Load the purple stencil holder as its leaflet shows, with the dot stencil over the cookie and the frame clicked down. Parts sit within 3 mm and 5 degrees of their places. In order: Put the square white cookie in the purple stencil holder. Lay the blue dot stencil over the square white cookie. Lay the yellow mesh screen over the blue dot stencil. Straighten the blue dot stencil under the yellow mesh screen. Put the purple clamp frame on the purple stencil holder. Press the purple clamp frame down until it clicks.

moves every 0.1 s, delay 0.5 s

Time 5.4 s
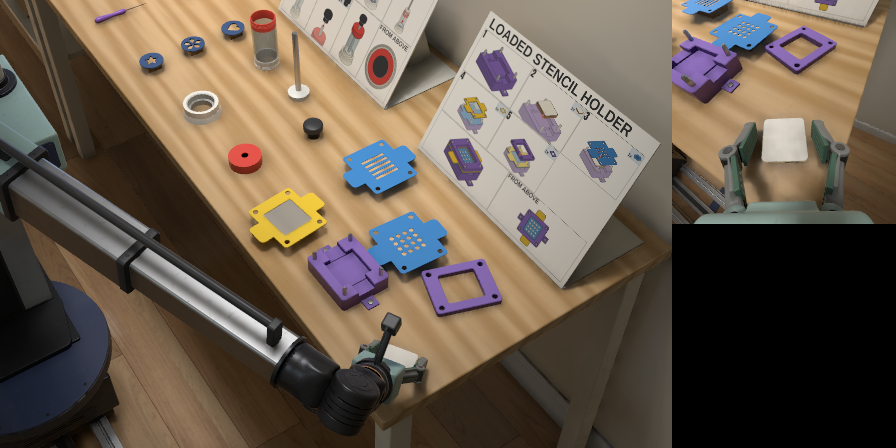C548 R519822468535560572590500456055e479785441

R497458507500502500500
R493456517500505500500
R486467533500511500500
R480482548500516500500
R475493558500520499500
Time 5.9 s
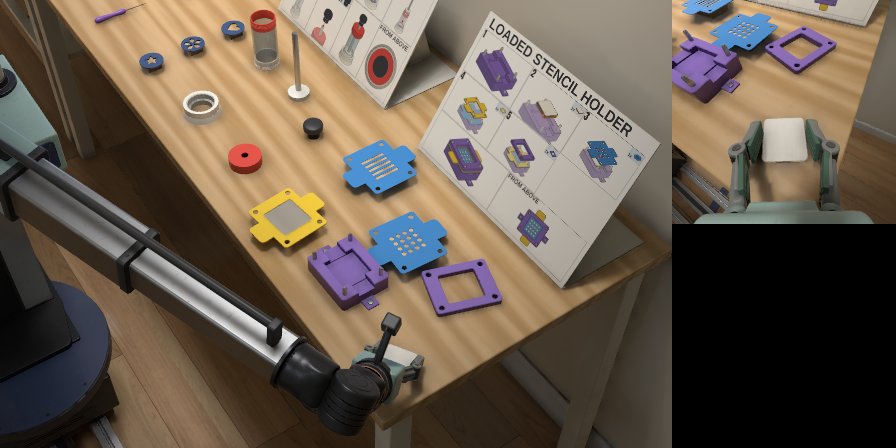C548 R519820468535560572590500456055e479781441

R474498562500521499500
R473499563501522500500
R473499562501522500500
R475500558500522500500
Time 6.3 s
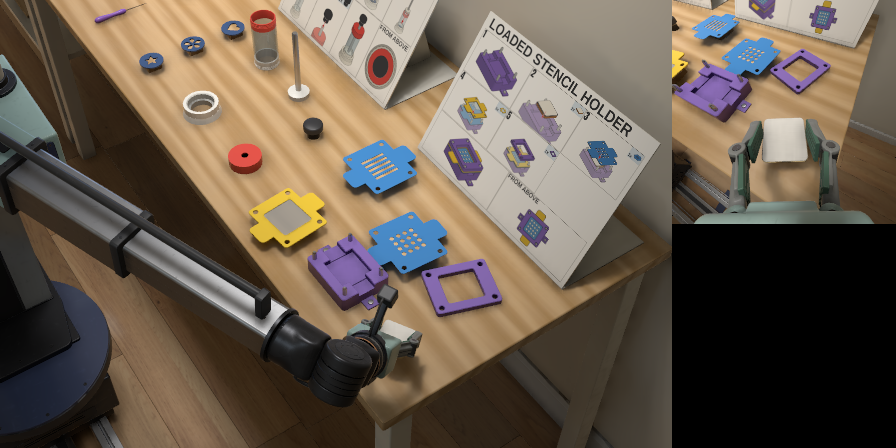C548 R518808473539560570588500452055e475772447

R478503551500520500500
R483513538500514500500
R489520525
R494519513
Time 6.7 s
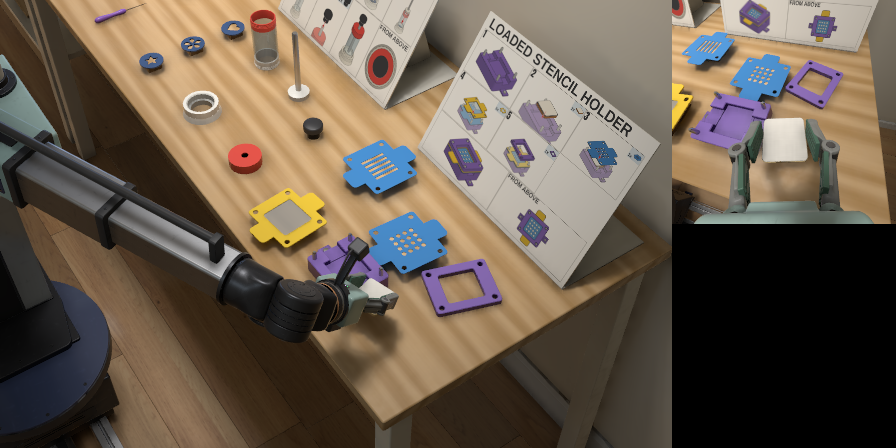C548 R509806492554560559574500433055e457770471

hold
R499504502
R500501501500500500500
hold
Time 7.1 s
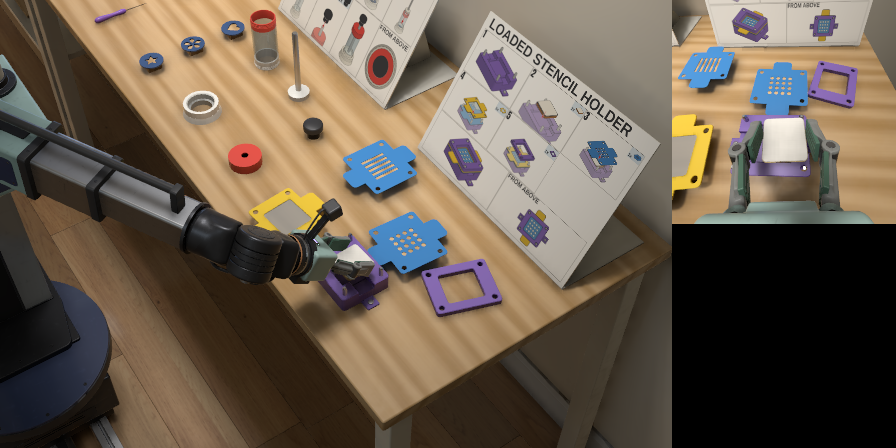C548 R502807510566560546557500418055e442771495

R500500500
R500502500
R500507500
R500511500500501500500
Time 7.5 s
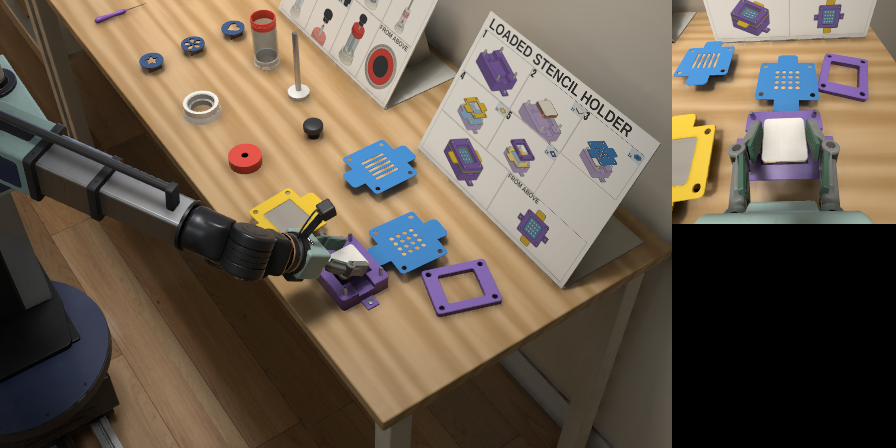C548 R500812513567559544555500416055e440775499

R500513500
R500511500500500500508
hold
hold
hold
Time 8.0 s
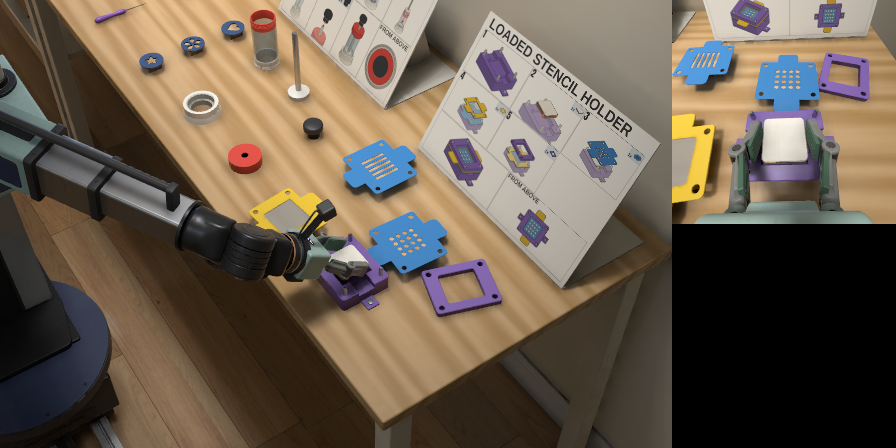C548 R500813513567559544555500416055e440777499

hold
hold
R500486500
R504472502
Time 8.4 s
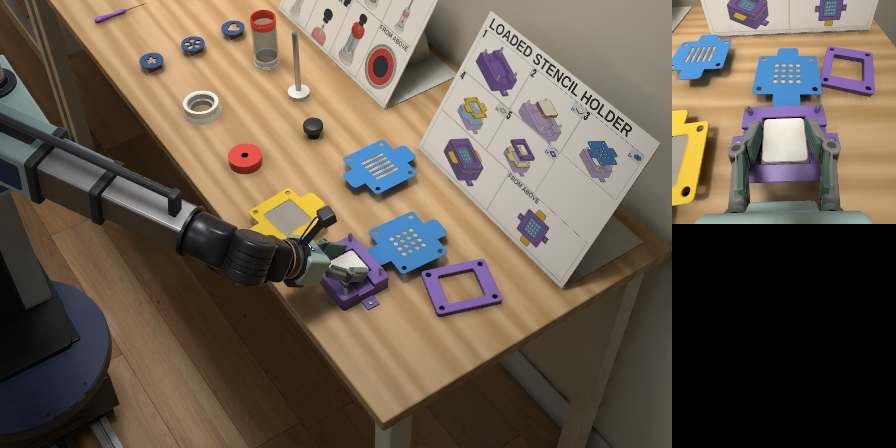C548 R500816513567559544555500416062e440779499

R518467510500501499500
R535472520500502499500
R550484529501503499500
R558493533501503498497
R560500534501503498500
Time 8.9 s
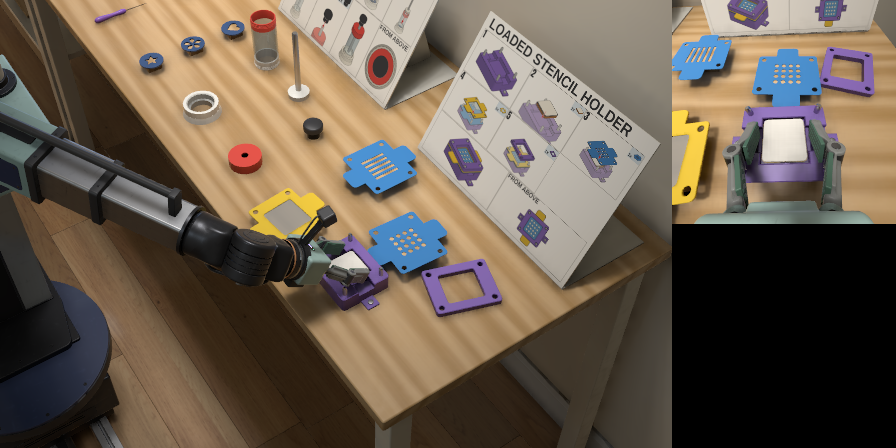C548 R500815513567559544555500416063e440778499

R558502533501503498500
R549502528501503498500
R538502521
R523501513
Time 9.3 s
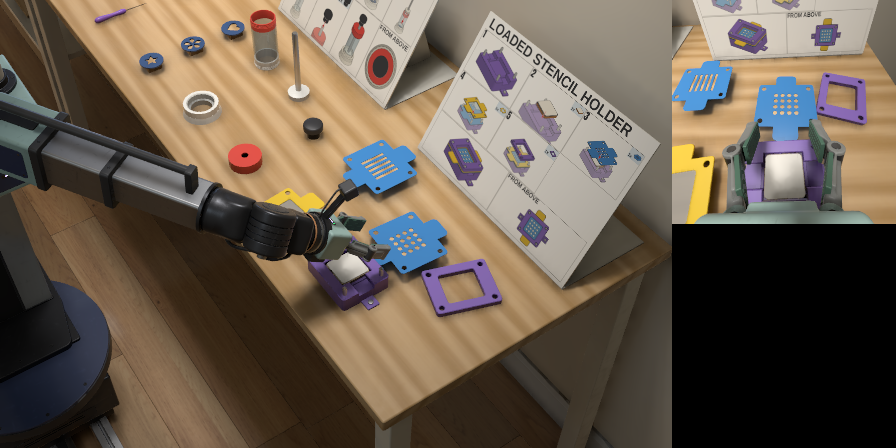C548 R512806520569559543553500415063e447771503

hold
hold
R501500501
hold
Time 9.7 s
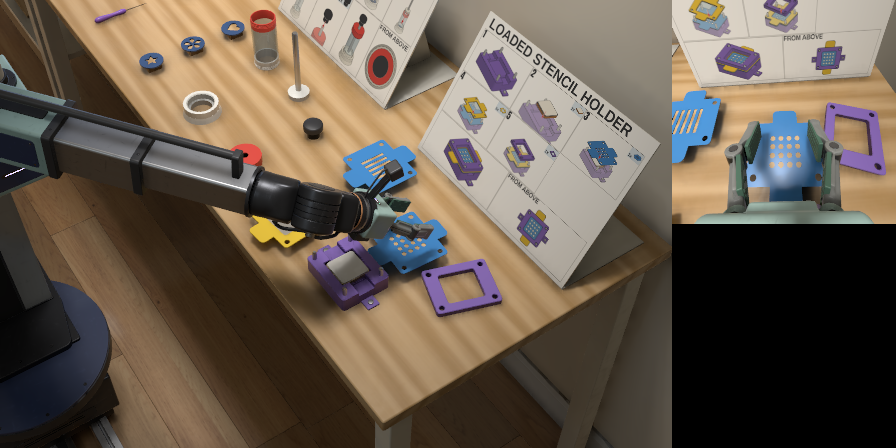C548 R530807530571557541550500413060e464772513

hold
R504510502
R509519505
R511524506
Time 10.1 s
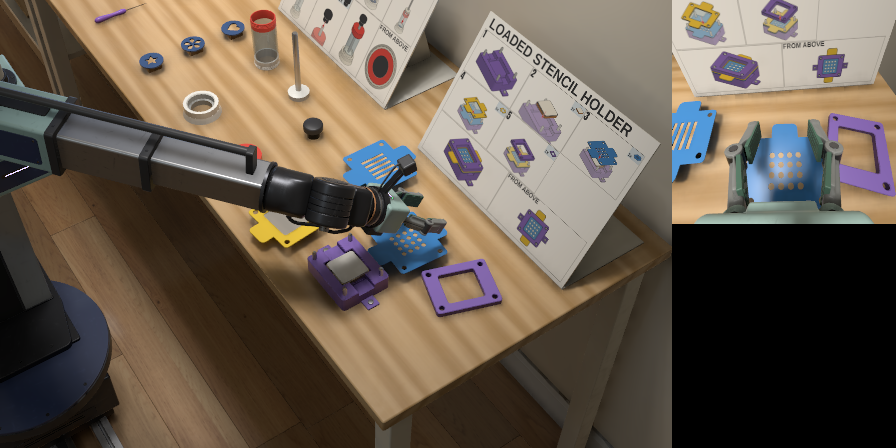C548 R534807533572557541550500413060e470772516

R510523505
R507520504
R505517503
R503512502
hold
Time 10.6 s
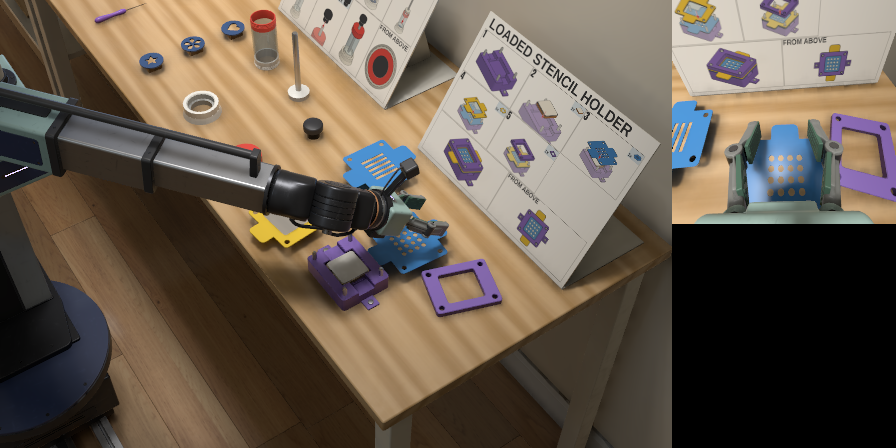C548 R536811534572556541550500413060e471775516

hold
R500500500500500500480
hold
hold
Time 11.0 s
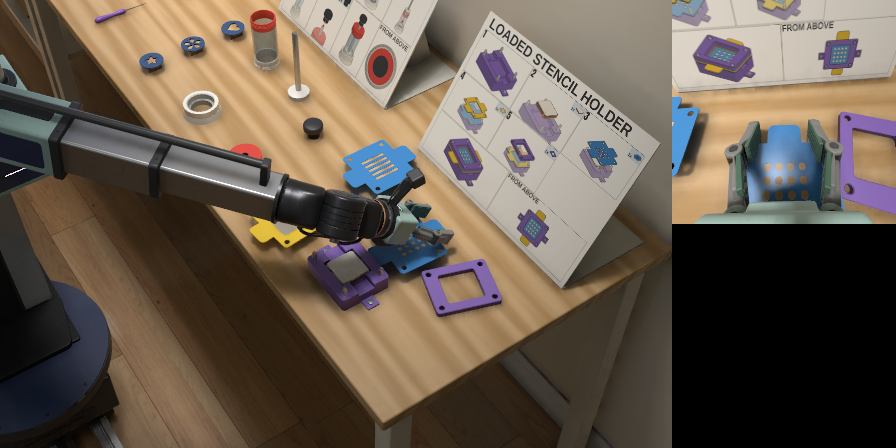C548 R539817535572556541550500413060e474781518

hold
hold
hold
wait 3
R500500500500500500496
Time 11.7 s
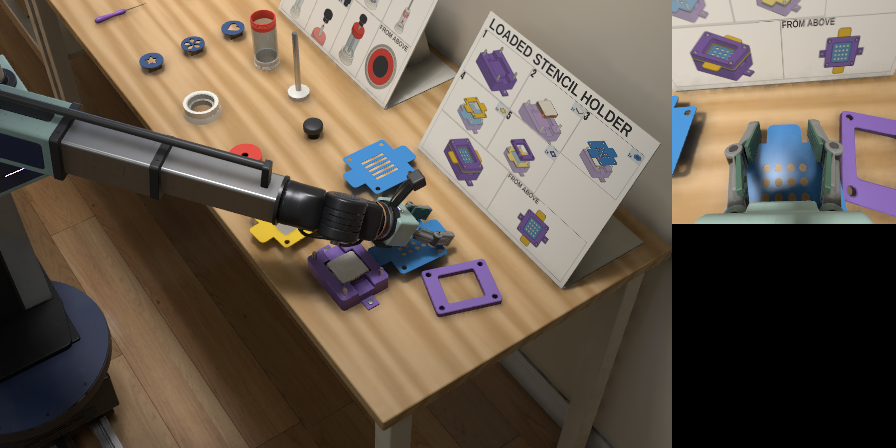C548 R539818535572556541550500413060e474782518

hold
hold
R502496501
R503491502
R502481501
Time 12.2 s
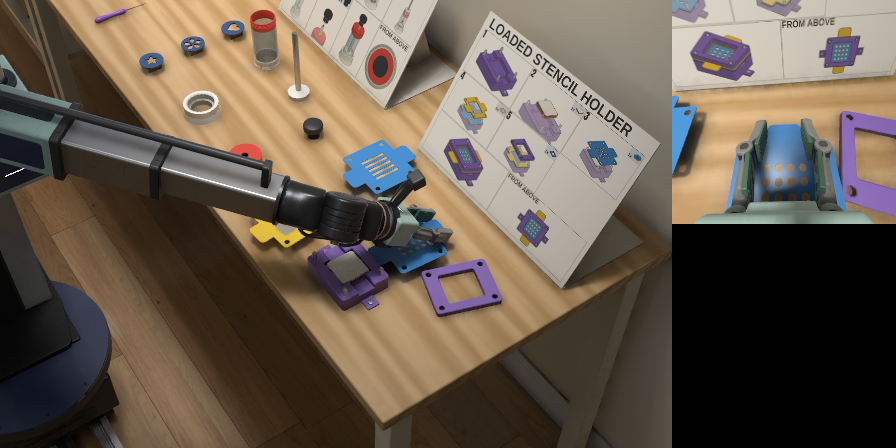C548 R539818535572556541550500413043e474782518

R498472499
R485470492500499500500
R470474485500498500500
R457483478501497499500
R449491473501496499500
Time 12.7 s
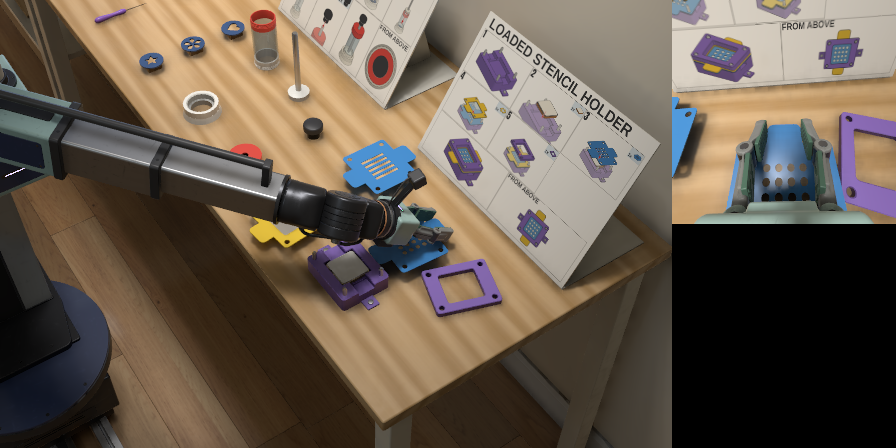C548 R539817535572556541550500413043e474781518

R447498472501496500500
R449501473500496500500
R460509479500497500500
R473515487
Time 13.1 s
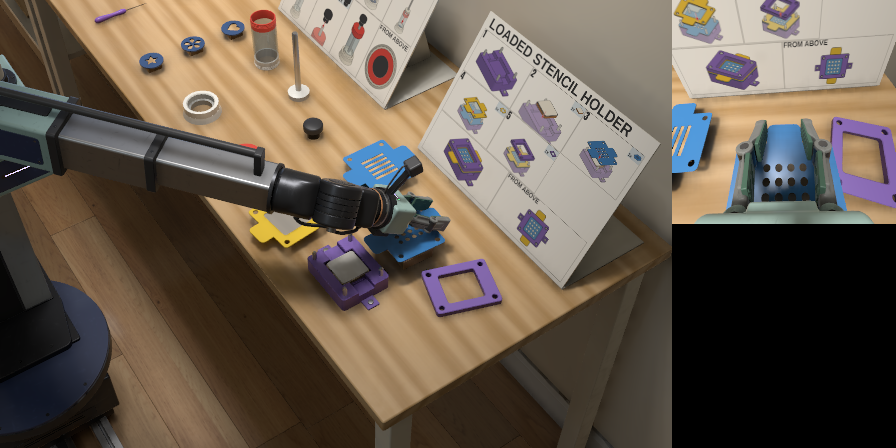C548 R535808533571557541550500414043e471773516

R487515493
R495508497
hold
hold
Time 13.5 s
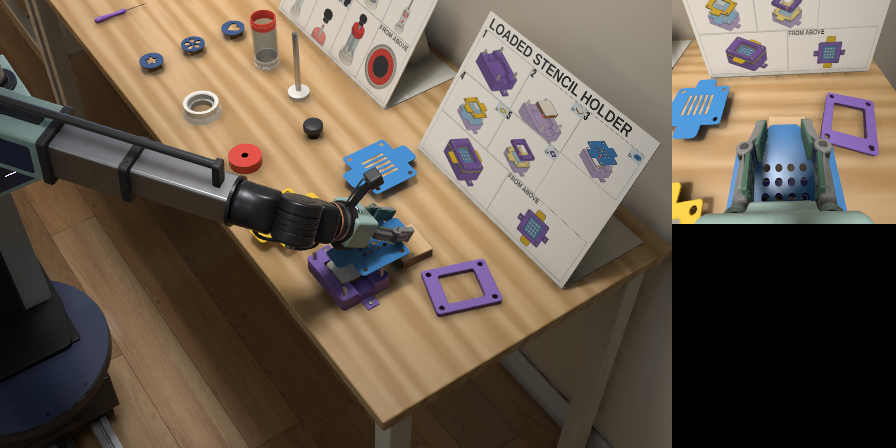C548 R518806524570556545554500416043e455772507

hold
R500504500
R500508500
R500511500
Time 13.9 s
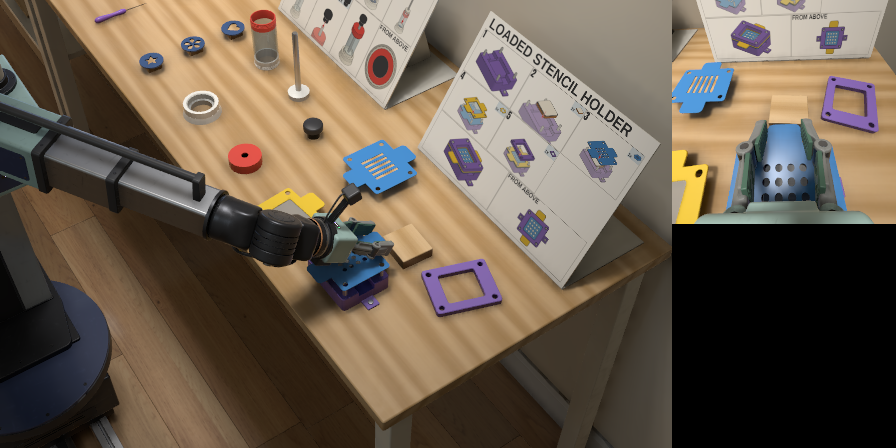C548 R512810521569555546555500417043e449775504

R500512500
R499511500
R500510500499500500510
R500507500
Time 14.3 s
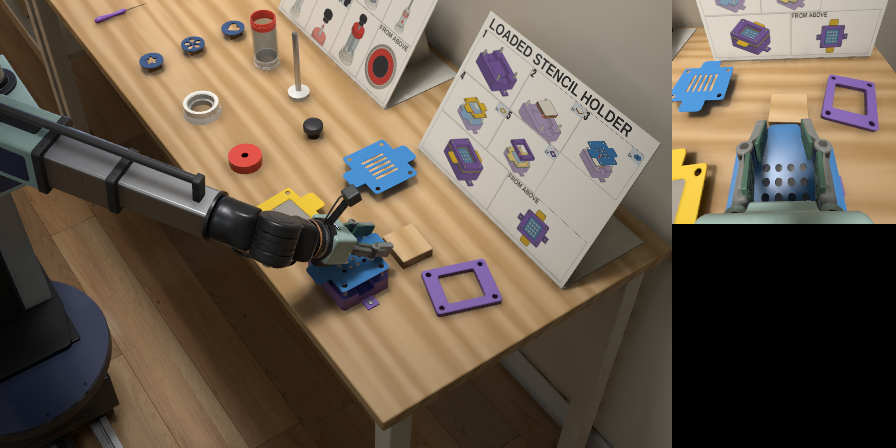C548 R512811521569556546555500417043e449776504

hold
R500502500
hold
hold
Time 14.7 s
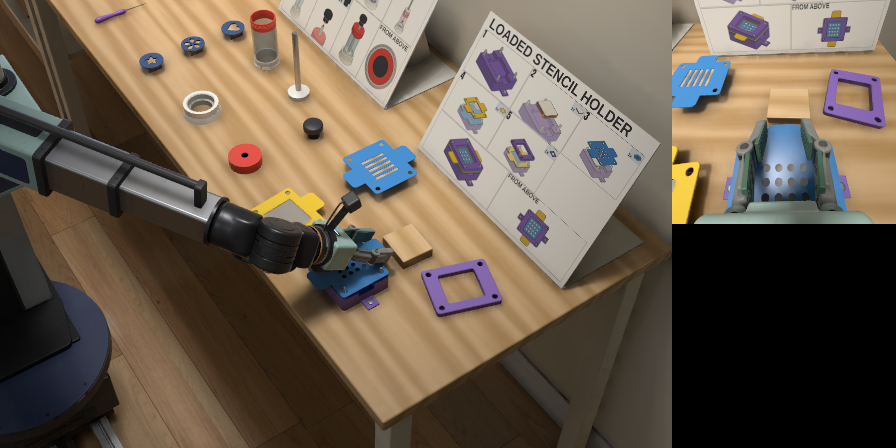C548 R511815521569556546555500417043e449779504

hold
R500487500
R497474500
R486466502500499500500
R471467505500498501503
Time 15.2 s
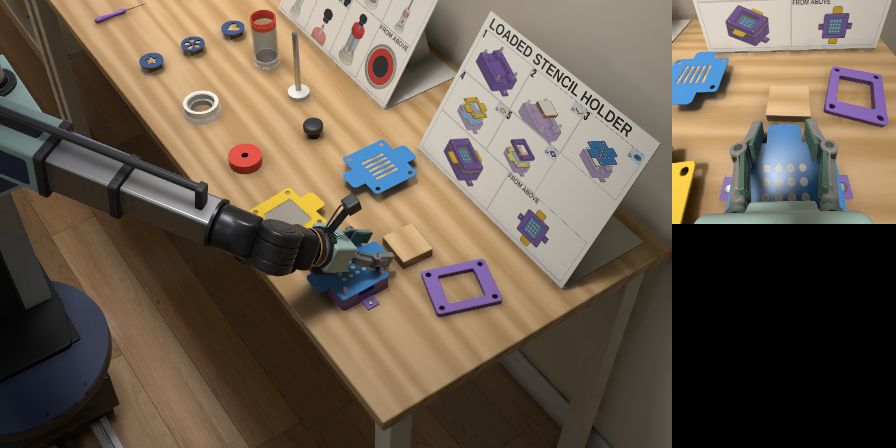C548 R512816521569556546555499417053e449780504

R455479509500498501503
R444490511499497501500
R438500513499497501500
R436503513499496501500
R435504513500496501500
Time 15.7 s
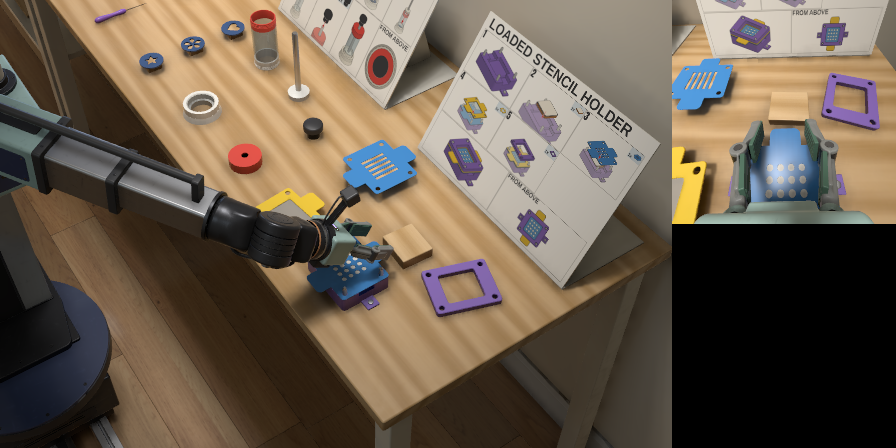C548 R510810521569556546555499417053e448775504

R435504512499496502504
R437504512499496502500
R441504512
R451503510500497501500
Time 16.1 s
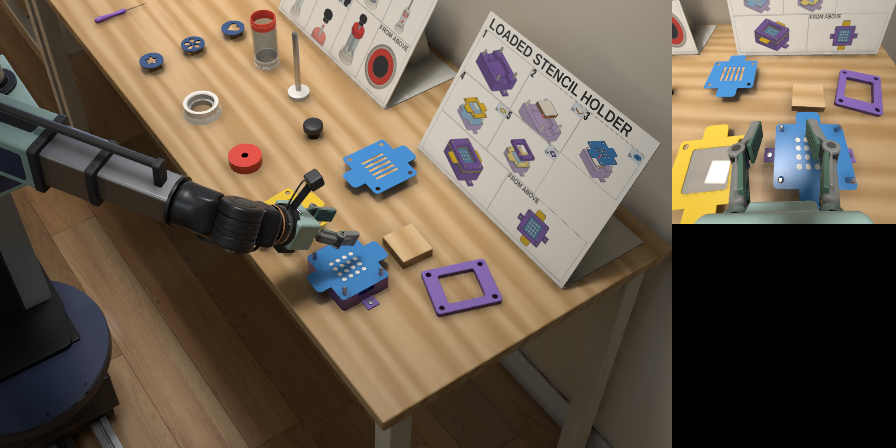C548 R494805524567557547558499418056e433770507

R463502508500498501500
R478502505
hold
hold
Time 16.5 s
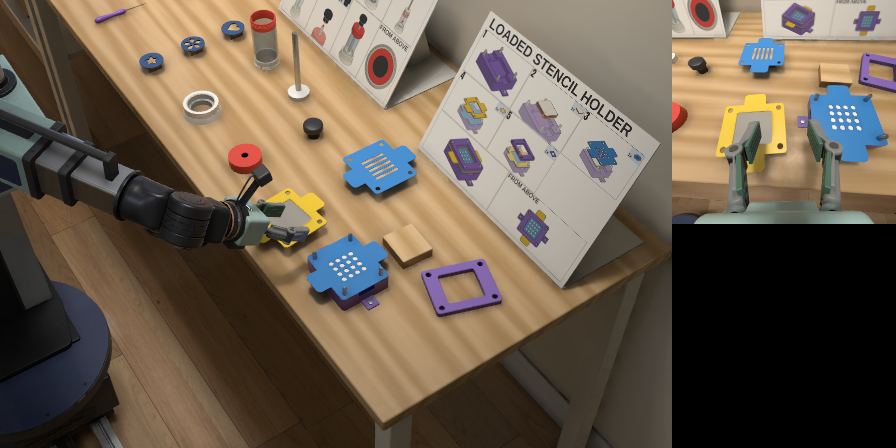C548 R470806529564559550562500421060e409770512

hold
hold
hold
R504508503
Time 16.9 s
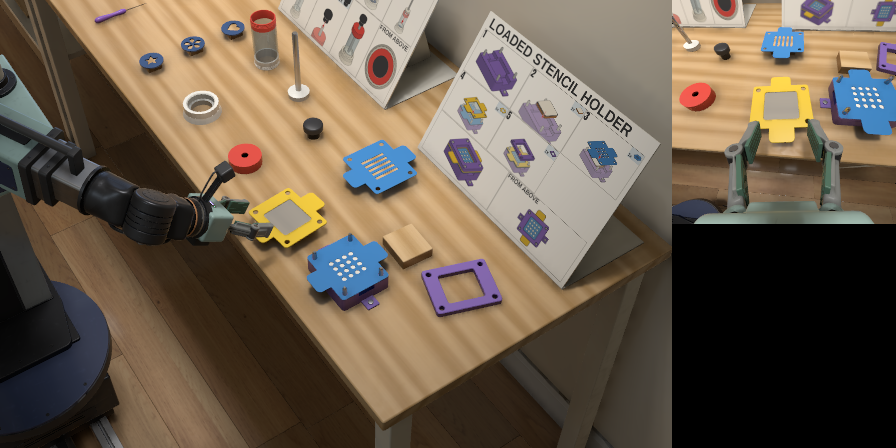C548 R458807531563559551563500422060e401770514

R508517506
R510522508
R509521507
R507519506
R505516504
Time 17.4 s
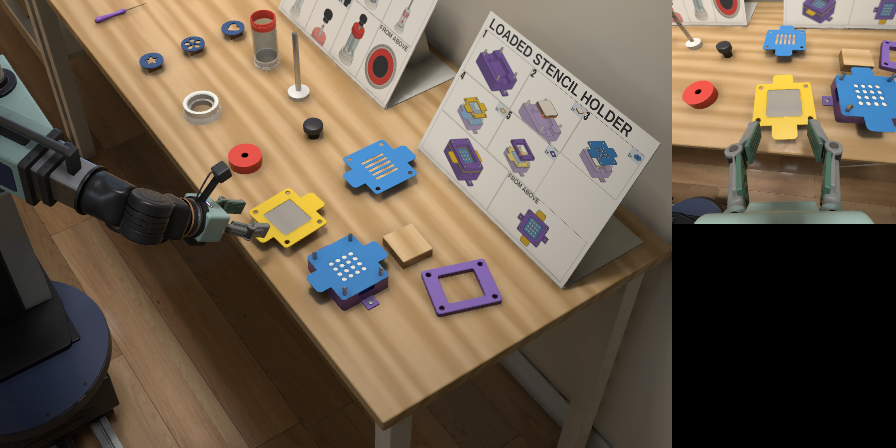C548 R458807531562559551563500423060e400770514

R503511502
R501506501
hold
R500500500500500500480
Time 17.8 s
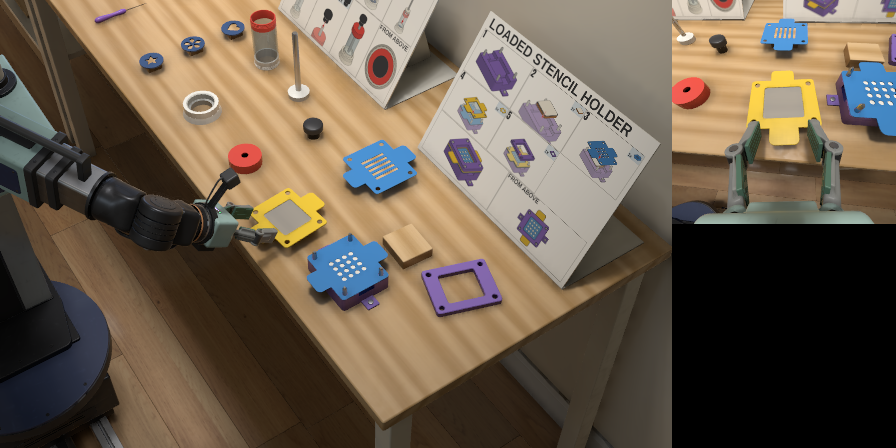C548 R461814534562559551563500423060e403775515

R500500500
hold
hold
hold
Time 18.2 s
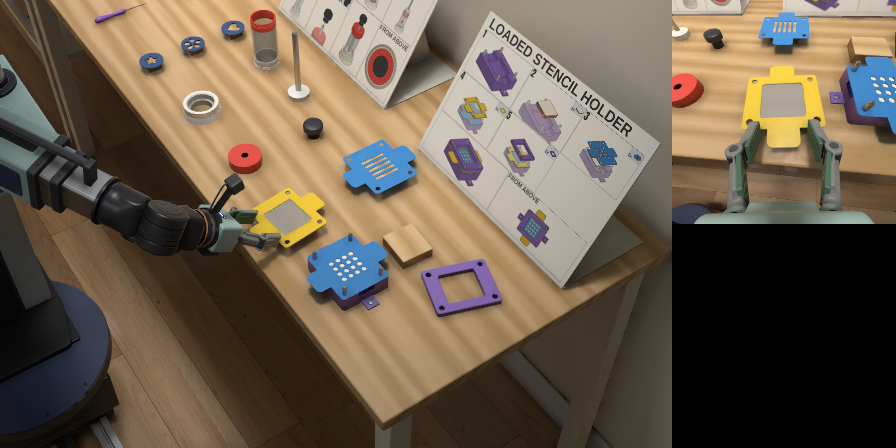C548 R462817534562559551563500422060e404778516

hold
R500485500500500500496
R503471497
R514465484500501500500
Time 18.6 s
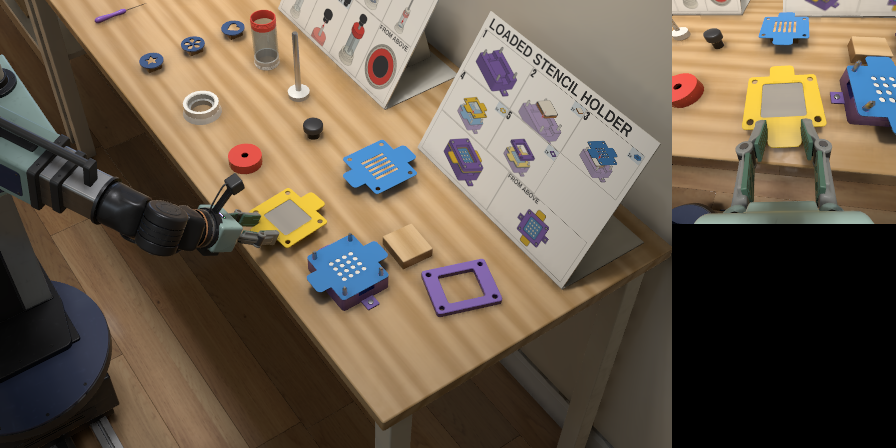C548 R462817534562559551563500422043e404778516

R528471468500503500500
R540482455500505500500
R546491448500506500500
R547497447500506500500
R546500448500506499500
R537507457
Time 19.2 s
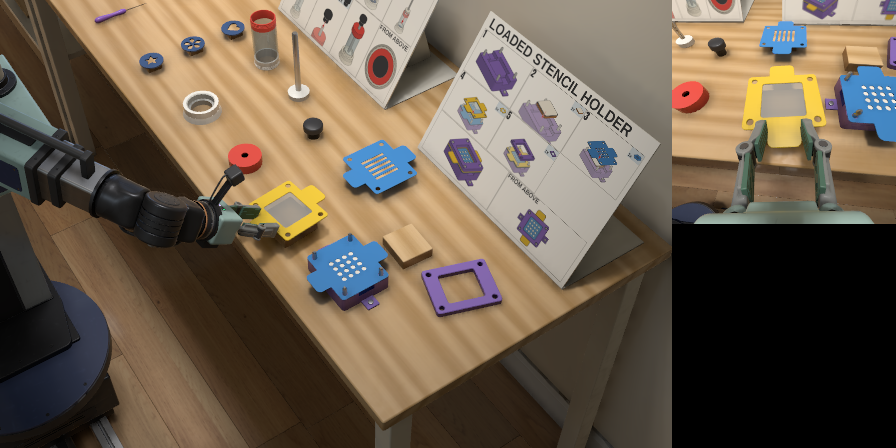C548 R464809532562560550563500422043e407771513

R527513469500504499500
R515512482
hold
hold
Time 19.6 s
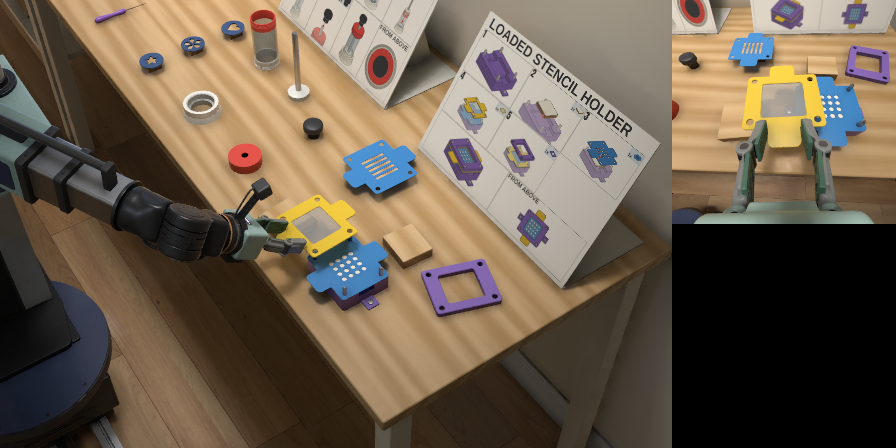C548 R477806517565560547559500419043e418769502

hold
hold
R499504501
R499507501
